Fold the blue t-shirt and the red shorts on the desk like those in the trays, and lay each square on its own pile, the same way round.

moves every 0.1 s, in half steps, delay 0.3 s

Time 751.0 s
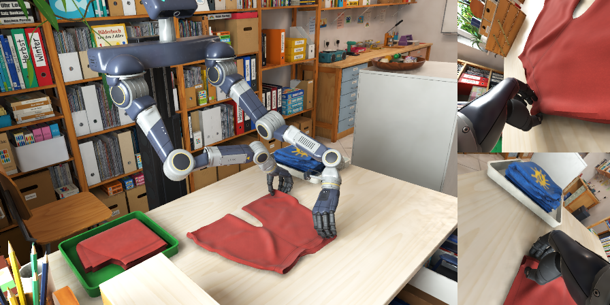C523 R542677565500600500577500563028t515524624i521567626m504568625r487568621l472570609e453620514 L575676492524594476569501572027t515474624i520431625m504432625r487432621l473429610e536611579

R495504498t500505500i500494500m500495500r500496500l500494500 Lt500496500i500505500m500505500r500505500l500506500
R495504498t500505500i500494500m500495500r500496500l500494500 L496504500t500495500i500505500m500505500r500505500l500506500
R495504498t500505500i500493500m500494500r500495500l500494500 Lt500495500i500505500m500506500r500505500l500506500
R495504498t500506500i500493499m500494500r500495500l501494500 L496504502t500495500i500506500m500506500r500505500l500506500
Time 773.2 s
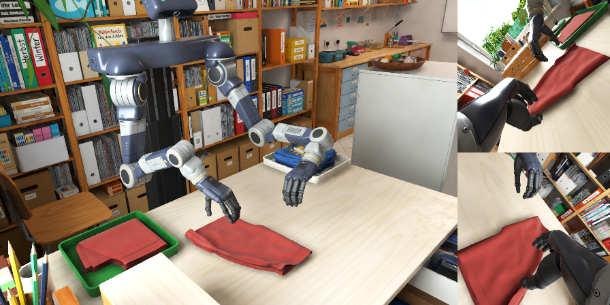C523 R489654489502600499593498464075t515502624i521592625m504592625r487592621l472593608e408638539 L547652502488595471570529565026t515474624i521433625m504432625r487432622l473430609e529623592

R527530504500532500500e502496465 L512506539503504510500
R525530505500528500500e503494464 L512504535503504510500
R520528503500524500500 L509504529504504507500
R515522503500518500500 L505504522503504505500
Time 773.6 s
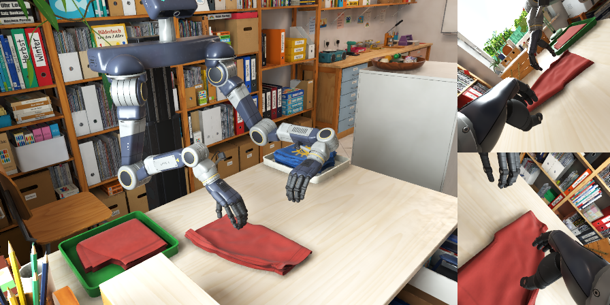C523 R496660490501600500580499441075t515502624i521592625m504592625r487592621l472593608e409638535 L551654513479594472570534563026t515474624i521433625m504432625r487432622l473430609e531623595

R508514502500512500500 L502502517
R503506501500506500500 L500500509
hold
hold
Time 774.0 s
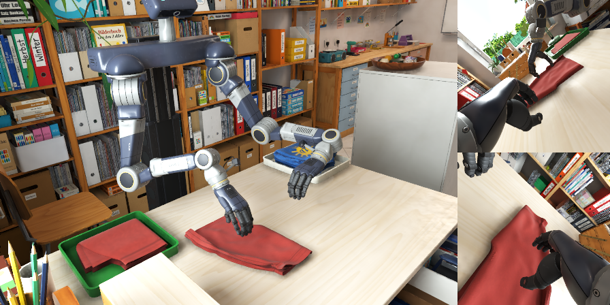C523 R501666490500600500568500427075t515502624i521592625m504592625r487592621l472593608e410637529 L553655519473593475570537561026t515474624i521433625m504432625r487432622l473430609e532622596

hold
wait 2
R496500502 L497498499
hold
R498500501
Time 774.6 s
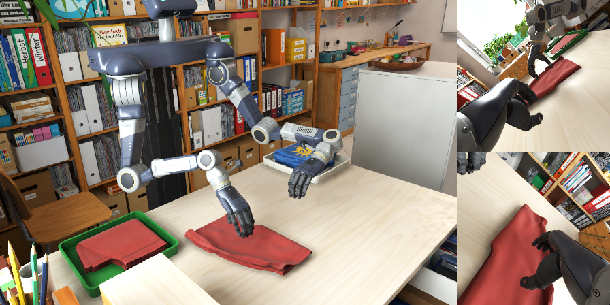C523 R502667490500600500566500425075t515502624i521592625m504592625r487592621l472593608e410637528 L553656520472593475570537561026t515474624i521433625m504432625r487432622l473430609e532622597

hold
hold
R498504501
R498510501
R498516501
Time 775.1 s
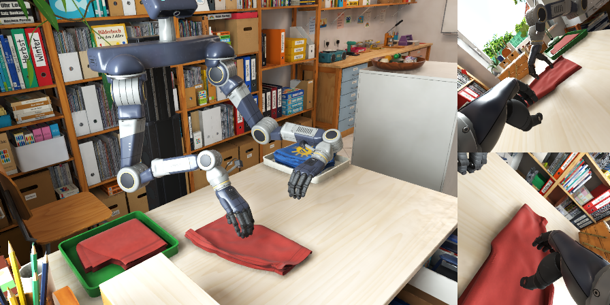C523 R502667490500600500567500425075t515502624i521592625m504592625r487592621l472593608e410637528 L553655520472593475570537561026t515474624i521433625m504432625r487432622l473430609e532622597

R498520501
R499520498
R499520498
R498520501
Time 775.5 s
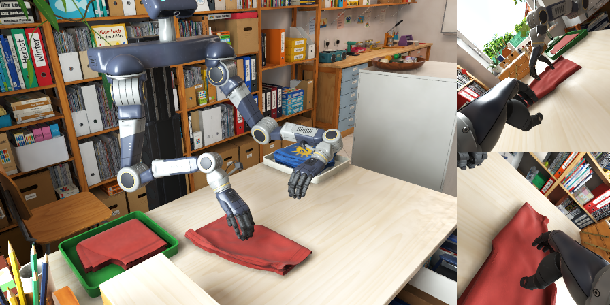C523 R502669490500600500567500425075t515502624i521592625m504592625r487592621l472593608e410637529 L553655520472593475570537561026t515474624i521433625m504432625r487432622l473430609e533622597

R498518501
R500516500
R500512500
R498508501
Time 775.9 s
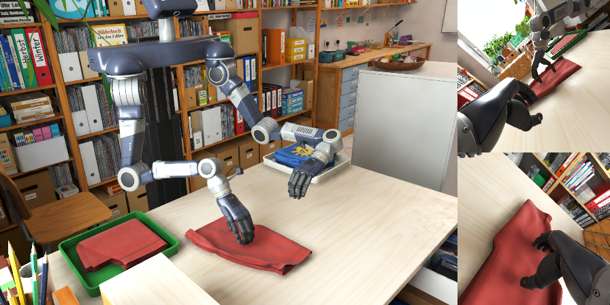C523 R502674490500600500567500425075t515502624i521592625m504592625r487592621l472593608e410637531 L553655520472593475570537561026t515474624i521433625m504432625r487432622l473430609e532622597

hold
hold
R498500501
hold
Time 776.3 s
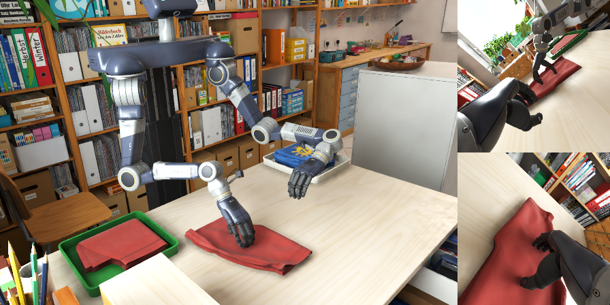C523 R502677490500600500567500425075t515502624i521592625m504592625r487592621l472593608e410637532 L553655520472593475570537561026t515474624i521433625m504432625r487432622l473430609e532622597

R498504501
R498506501
hold
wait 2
Rt500508500i500492500m500492500r500491500l500492501
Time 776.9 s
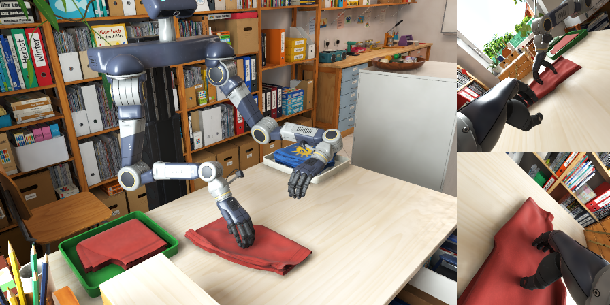C523 R502677490500600499567499425075t515501624i521592625m504591625r487592621l472593608e410637532 L553655520472593475570537561026t515474624i521433625m504432625r487432622l473430609e533622597

Rt500512500i500488500m500488500r500487500l500489501
Rt500512500i500488500m500488500r500487500l500488501
Rt500512500i500489500m500489500r500495500l500494500
Rt501511500i500495500m500495500r500495500l500495500
Ri500495500m500495500
Rt501504500i500496500
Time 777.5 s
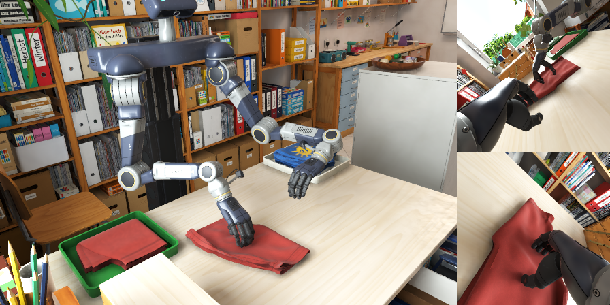C523 R502677490500600499567499425059t514508624i521582626m504582625r487580621l473582609e410637532 L553655520472593475570537561026t515474624i521433625m504432625r487432622l473430609e533622597

Rt500504500
Rt501507499i500496499r500496500l500496500
Rt502520496i500490498m500495499r500495500
Rt503530492i500484496m500492498l500496500
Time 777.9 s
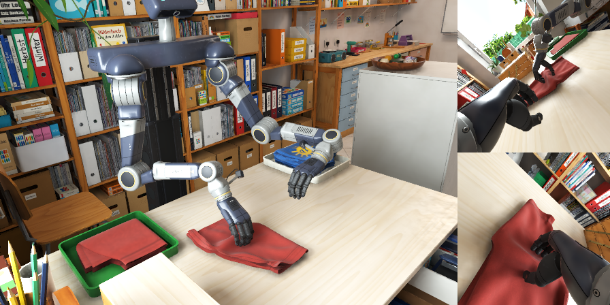C523 R502677490500600499567500425046t515515625i521577626m504576625r488575621l472577609e410637532 L553655520472593475570537561026t515474624i521433625m504432625r487432622l473430609e533622597

Rt502524494i500487497m500492498r500496500l500496500
Rt500507499i500494500m500495500r500495500l500495500
Rt499496503i500499501r500494500l500494500
Rt499494503i500499501m500498501r500495500l500495500
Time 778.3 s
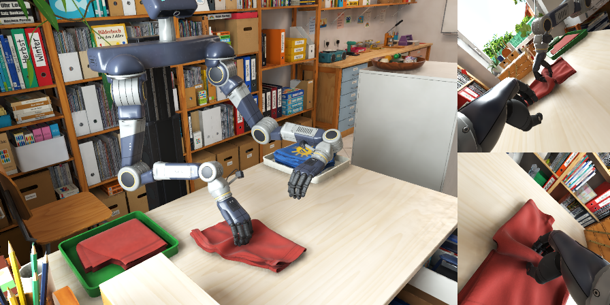C523 R502677490500600500567500425015t517537620i521565623m504570624r488570621l472573609e410637532 L553656520472593475570537561026t515474624i521433625m504432625r487432622l473430609e533622597

Rt499494502r500495500l500495500
Rt499495502i500500501m500498501
Rt500495502r500497500
Rt500496501l500498500
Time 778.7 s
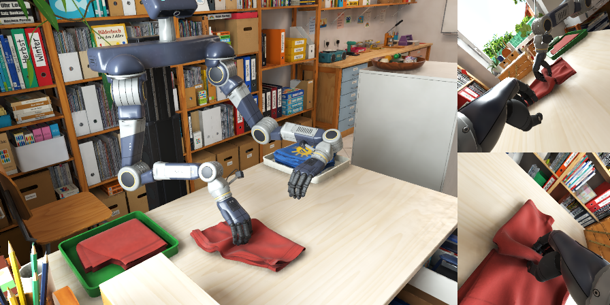C523 R502677490500600499566499425014t516536622i521563624m504567624r488565621l472567609e410637532 L553655520472593475570537561026t515474624i521433625m504432625r487432622l473430609e533622597

Rm500498500r500498500l500498500
Rr500498500
hold
Rt500497501
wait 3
Rt500505499i500498500m500497500
Rt501515495i500492498m500494498
Rt502526490i500487496m501491497r500499500l500499500
Rt503526489i499486495m501491497r500498500l500498500
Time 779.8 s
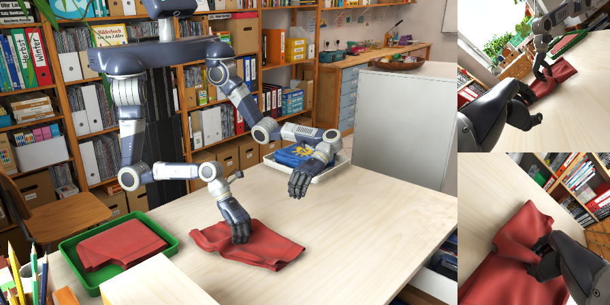C523 R502677490500600499567499425018t516530624i521563625m504565625r487560622l472562609e410637532 L553655520472593475570537561026t515474624i521433625m504432625r487432622l473430609e533622597

Rt503521491i499487495
Rt503521491i499486495m500493498r500497500l500498500
Rt503521490i500485495l500498500
Rt503522490m500492498r500497500l500498500
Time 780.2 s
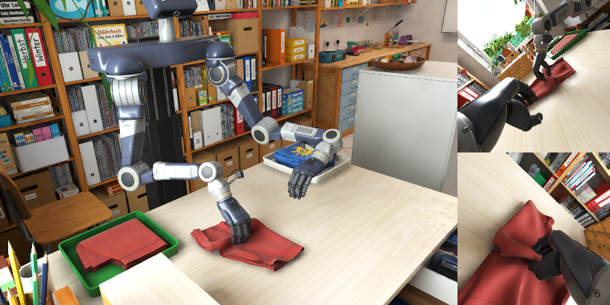C523 R502677490500600499567500425004t515540621i520559624m505560624r487559622l472560609e410637532 L553655520472593475570537561026t515474624i521433625m504432625r487432622l473430609e533622597

Ri500484494r500497499l500498500
Rt503523489i499484494m500492497r500497499
Ri499483494m500492497r500497499l500498500
hold
Rt503524489m501491497r501497500
Rr501496500l501499500
Rt503525488i498483493
Rt503526488m500491496l500499500
Rl500499500
hold
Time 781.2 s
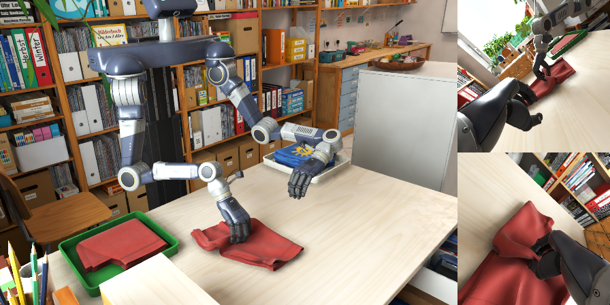C523 R502677490500600499566499425003t516540622i522558625m505558625r487556623l472555609e410637532 L553655520472593475570537561026t515474624i521433625m504432625r487432622l473430609e533622597

Ri498482493
R497500504r500497499
R497492504m500490496
R497484504r500496499l500499500
R498474501
R498468501t503527487i497481492
R498466501
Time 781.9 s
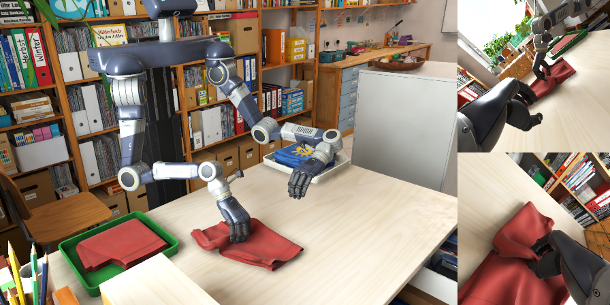C523 R502676490500600499566500425003t516540623i523558626m504558625r487555623l472554609e410637532 L553655520472593475570537561026t515474624i521433625m504432625r487432622l473430609e533622597

R498468501
R497468499m501490496l500499500
R497470499
R498474501
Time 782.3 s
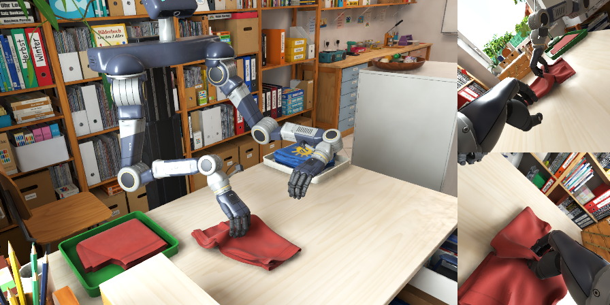C523 R502670490500600500567500425003t516540623i522558626m504557625r487553623l472553609e410637530 L553655520472593475570537561026t515474624i521433625m504432625r487432622l473430609e533622597

R499482503
hold
Rr500498499
hold
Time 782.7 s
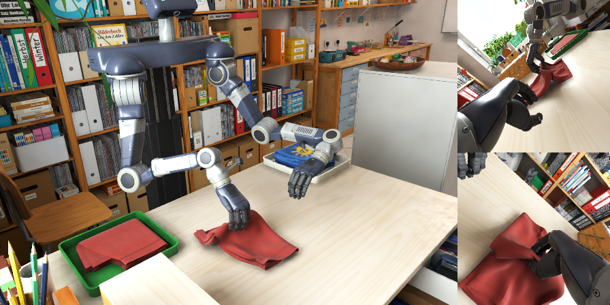C523 R502664490500600500567500425003t516540623i522558626m504557626r487553623l472552609e411636527 L553655520472593475570537561026t515474624i521433625m504432625r487432622l473430609e532622597

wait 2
R496492502e498498488
R496484502
R497476499499502498500
R498470501
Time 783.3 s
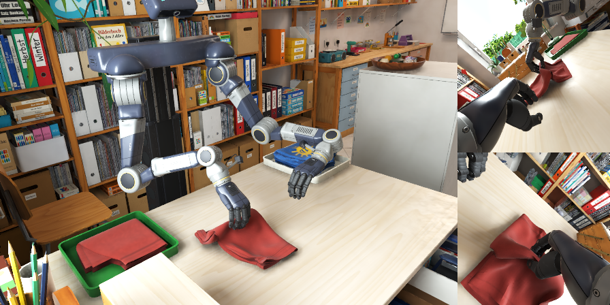C523 R502663490500600500567500425003t516540623i522558626m504557626r487552622l472552609e411636526 L553655520472593475570537561026t515474624i521433625m504432625r487432622l473430609e532622597

R498464501499500498500
R499460503496498497500
R496460502496500497500
R496460502
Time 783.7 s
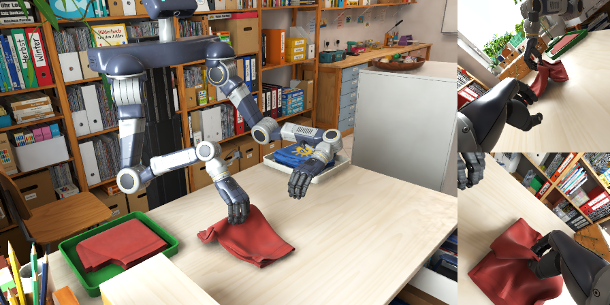C523 R502659490501600499566499425003t516540623i522558626m504557626r487552622l472552609e411636523 L553655520472593475570537561026t515474624i521433625m504432625r487432622l473430609e533622597

R498460501498500496500
R498460501496500497500
R498460501496500497500
R499460503496500497500
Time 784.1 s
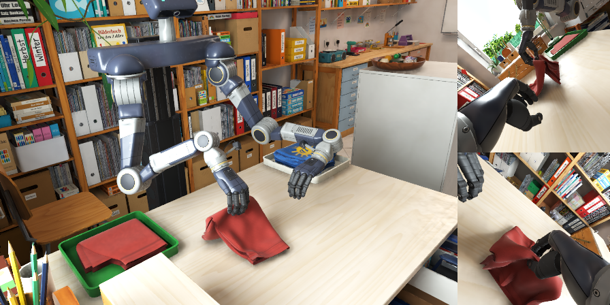C523 R502650490502600497566497425003t516540623i522558626m504557626r487552622l472552609e413635520 L553655520472593475570537561026t515474624i521433625m504432625r487432622l473430609e533622597

R500460500496500497500
R500460500496500497500e510488472
R499460498495500496500e510488472
R500460500495500496500e511488474
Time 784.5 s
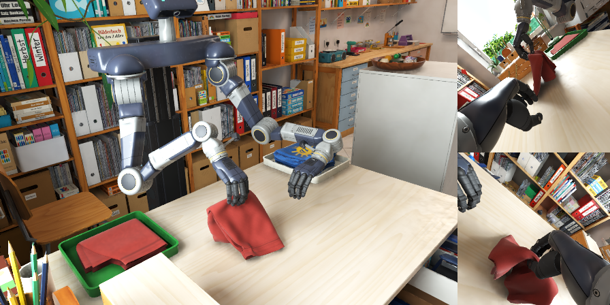C523 R502641490505600494566493425003t516540623i522558626m504557626r487552622l472552609e415633515 L553655520472593475570537561026t515474624i521433625m504432625r487432622l473430609e532622597

R501460497495500496500e514488475
R503460496495500496500
R501462497495500496500
R502466499495500496500
